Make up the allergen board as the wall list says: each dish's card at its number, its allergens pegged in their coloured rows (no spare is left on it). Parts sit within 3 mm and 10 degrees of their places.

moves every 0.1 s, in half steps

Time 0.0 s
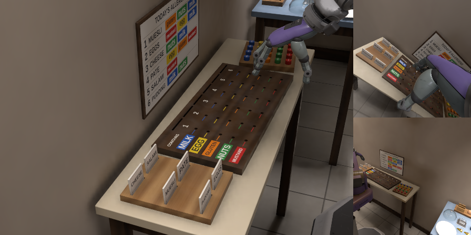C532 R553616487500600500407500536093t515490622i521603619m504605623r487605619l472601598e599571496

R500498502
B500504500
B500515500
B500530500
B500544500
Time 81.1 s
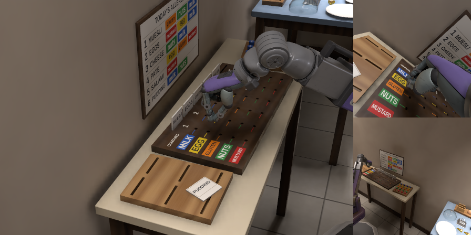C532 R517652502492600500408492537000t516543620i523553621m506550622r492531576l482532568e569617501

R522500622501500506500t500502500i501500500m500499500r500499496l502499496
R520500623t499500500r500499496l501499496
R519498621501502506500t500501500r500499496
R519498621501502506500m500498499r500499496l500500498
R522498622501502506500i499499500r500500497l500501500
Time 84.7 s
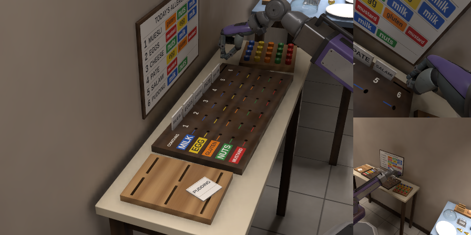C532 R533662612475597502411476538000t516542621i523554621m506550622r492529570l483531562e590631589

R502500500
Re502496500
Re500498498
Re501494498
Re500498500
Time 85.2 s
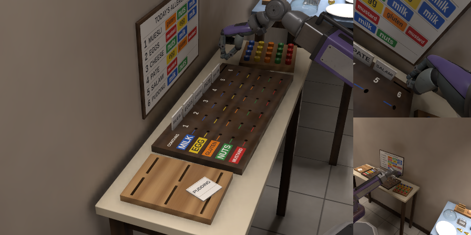C532 R533662612475597502411476538000t516542621i523554621m506550622r492529570l483531562e590630589

Re500496498
Re502494500
Re502496500
Re502494500
Re502492500
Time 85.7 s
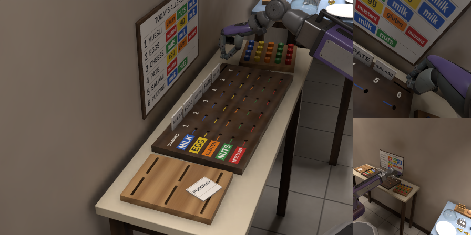C532 R533662612475597502411476538000t516542621i523554621m506550622r492529570l483531562e590629589

Re501492498
R500500500e501492498
Re500494498
Re502492500
Re502492500
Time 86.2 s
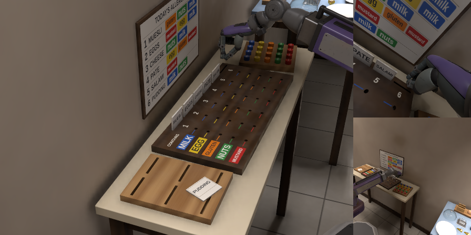C532 R533662612474597502411476538000t516542621i523554621m506550622r492529570l483531562e591627588

Re502490500
Re502490500
Re502490500
R502500500e502490500
Re502490500
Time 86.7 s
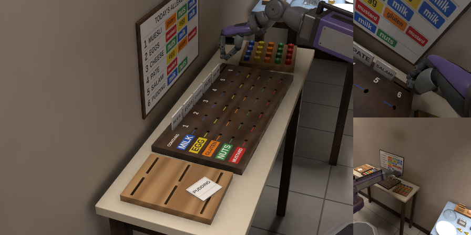C532 R533663612475597502411476538000t516542621i523554621m506550622r492529570l483531562e591625588

Re502490500
Re500490500
Re500490500
Re500488500
Re500488500
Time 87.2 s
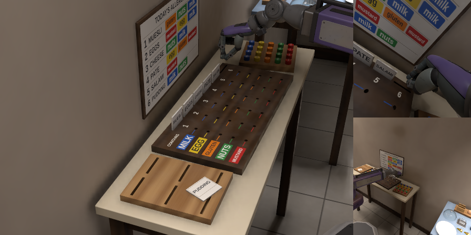C532 R533663612475597502411476538000t516542621i523554621m506550622r492529570l483531562e591622588

Re500488500
Re500488500
Re500488500
Re500488500
Re500488500
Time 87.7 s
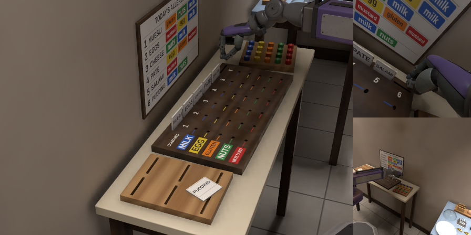C532 R533663612475597502411476538000t516542621i523554621m506550622r492529570l483531562e591620588

Re500488500
Re500488500
R502498500e500488500
Re498490500
Re498490500
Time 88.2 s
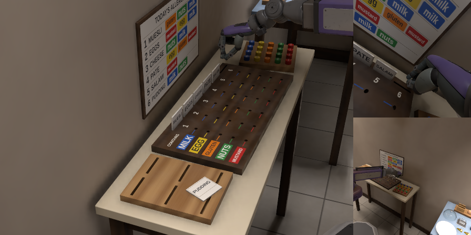C532 R533663612474597502411476538000t516542621i523554621m506550622r492529570l483531562e591617588

Re499492502
Re499490502
Re499492502
Re499492502
Re498494500
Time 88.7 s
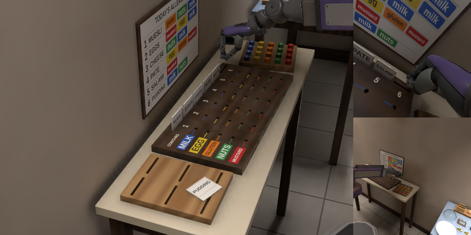C532 R533663612475597502411476538000t516542621i523554621m506550622r492529570l483531562e591616588

R502496500
Re500494500
Re500494502
hold
Re499496502
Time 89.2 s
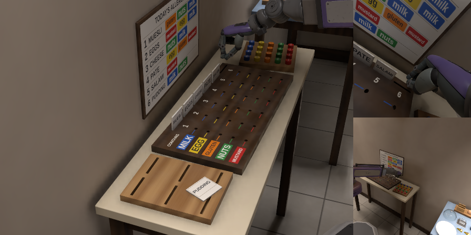C532 R533662612475597502411476538000t516542621i523554621m506550622r492529570l483531562e591615588

hold
hold
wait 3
Rt499494502i501509502m500496497
Rt499480504i500525503m499490488r500500501l500500502
Rt499463503i496541500m499486476r500501503
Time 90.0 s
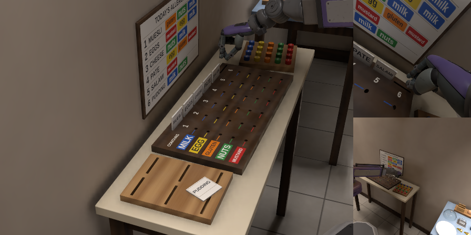C532 R533662612475597502411476538003t515536623i524563623m506546619r492529571l483531563e591615588

Rt500460501i495538497m500490473r499502506l500500502
Rt500466497i493525495m501496479r499502506l500500502
Ri495512496r500501503l500501502
Rt500490498i497505498r500500502l500502506
Rt502496499m500500496
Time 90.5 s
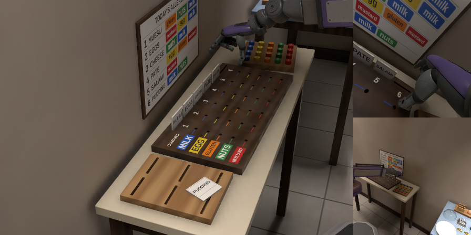C532 R533662612475597502411476538063t515492622i516602619m506536590r491531577l483532567e591615588

R500496502t500501500i499497501
R500492502t500506500i500494502
R502484500t499509500i500491503l500500501
R501470496t500510499i500490502
R495460487t499510499i499489502
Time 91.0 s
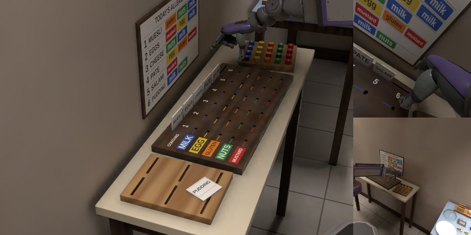C532 R533660612475597502411476538051t515499622i516594621m506536587r491531579l482532570e591612588

R484464469500500498500t499510500i499490502
R472476445499500496500t500510500i500493501
R462488421499500494500t500509500i500492500
R456494404499500494500t500507500i500495500
R454498394499500494500t500499500i500494500m500500499r500500498
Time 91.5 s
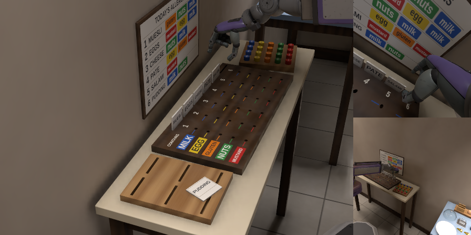C532 R526655598478598502410479539030t515513622i515581623m506536587r491531579l482532570e585607577

R455498390499502494500t500493500i500499500m501500500r500500499
R457498389499500494500t500496500
R458498389498500492500t500502500
R460498388498500492500
R464498385499500494500t500505500m499500500
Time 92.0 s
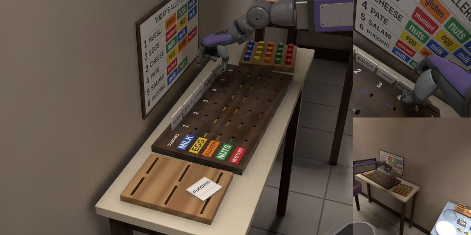C532 R517655574483599501409484539032t515511622i515580623m507536587r491531578l482532570e574605556

R465498381499500494500t500501500i500501500
R469498380499500494500t500502500
R471498381499500494500
R475498379498500492500
R477498378498500492500
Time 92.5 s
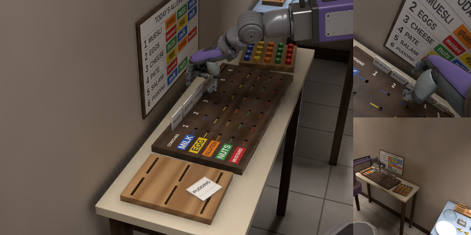C532 R508655543489599501409490540029t515514622i515580623m506536587r491531578l482532570e565604533

R478498378498500492500
R480498377499500494500
R485498378499500494500
R487498378499500494500
R491498377496500493500
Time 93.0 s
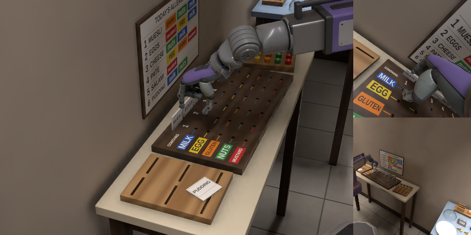C532 R504655513495600501409495540029t515515622i515580623m506536587r491531578l482532570e558603508

R494498382496500493500
R497500394499500494500
R498506414499500496500
R499518436499500496500
R501540463
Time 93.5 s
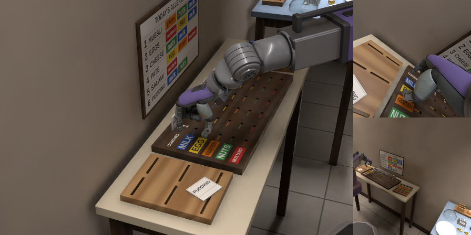C532 R503656489499600501409499541029t515515622i515580623m506536587r491531578l482532570e554603489

R502554481
R502552493
R502538500
R500520502
R500508502
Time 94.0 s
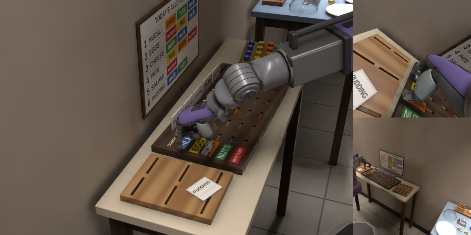C532 R503667487500600500409500541029t515515622i515580623m506536587r491531578l482532570e553612487

hold
hold
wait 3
R504504501t500498500i500502500
R508510498t500494500i500506500
R510522498t500494500
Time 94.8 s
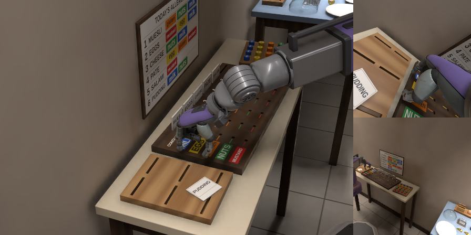C532 R503668486500600500409500541032t515513622i515583623m506536587r491531578l482532570e554613487

R510528498
R506532501
R504530501
R500522502
R500512500
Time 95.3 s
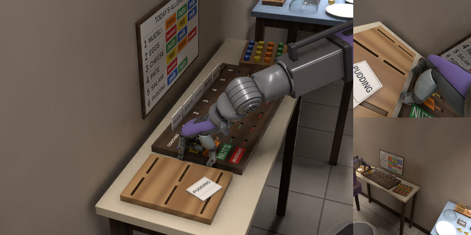C532 R504675486500600500409500541038t515509622i515587623m506536587r491531578l482532570e554619486

hold
R499500496
R498498492
R496498491
R495498489
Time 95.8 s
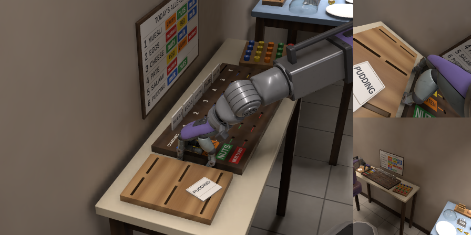C532 R504676485500600500409500541038t514509622i515587623m506536587r491531578l482532570e554619485

R495498487
R495498487t503500500
R495498487
R497498488t504500500
R497498488t505500500
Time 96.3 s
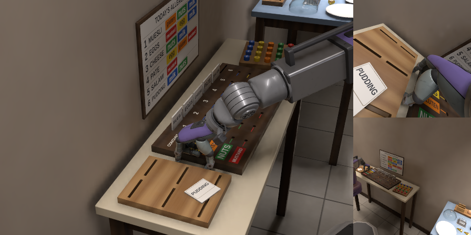C532 R502676482500600500409500541038t513508622i515586623m506536587r491531578l482532570e552619483

hold
Rt505500500
R502496501
R503492505
R503486505
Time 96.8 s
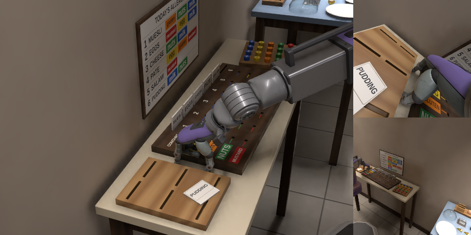C532 R502675481500600500409500541038t516508622i515587623m506536587r491531578l482532570e552619482

R502476501
R502460493t499500500
R506446482t498500500
R512450456
R515464428
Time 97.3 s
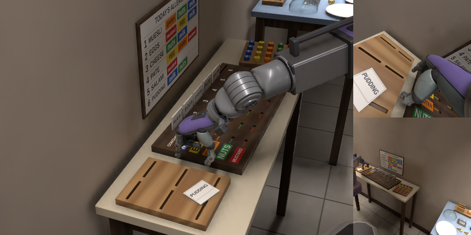C532 R503667478500600500409500541038t516508622i515587623m506536587r491531578l482532570e553612479

R518482405
R519492401
R518500413
R514504433
R510506458
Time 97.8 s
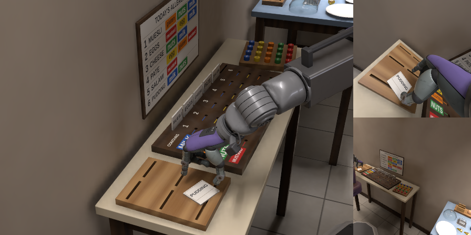C532 R507665458500600500409499541038t516508622i515587623m506536587r491531578l482532570e556611461

R505506478498500499500
R502502493
R501500498
hold
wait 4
R501502504500496500500
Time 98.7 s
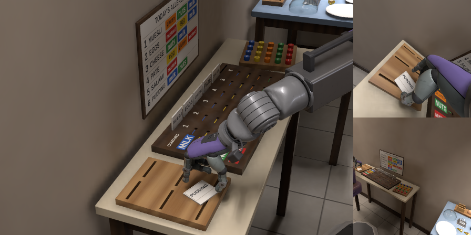C532 R508666454500600499409501541038t516508622i515587623m506536587r491531578l482532570e556611459

R502508508500494500500
R502516510500492502500
R502520508500492502500
R501522506
R501522504
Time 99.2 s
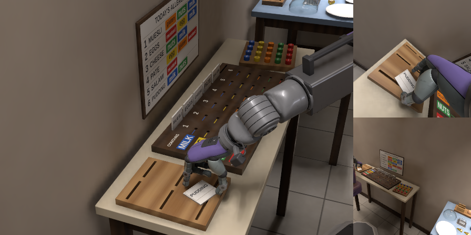C532 R508670455500600500407500536038t516508622i515587623m506536587r491531578l482532570e557615461

R500516502
R500508502500498500500
R500502502500484500500
R500500502500472500500t499501500
R500500502500474500500
